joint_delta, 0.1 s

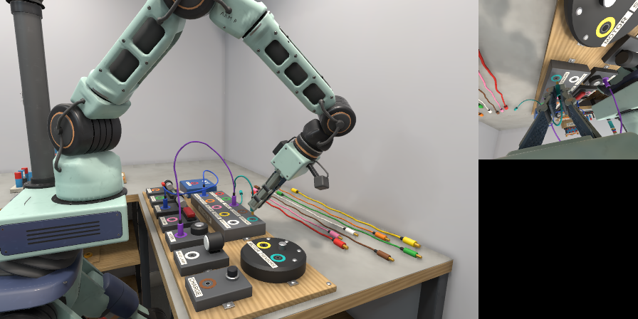R joints 49 43 30 96 4 78 -143, 406 -87 84, -32 55 -77, -86 -51 0, 11. Torso joints 303. Base. Camera 86 -690 309, 40 90 -17, 92 -40 1

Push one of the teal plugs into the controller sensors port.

R499507498501497493498490
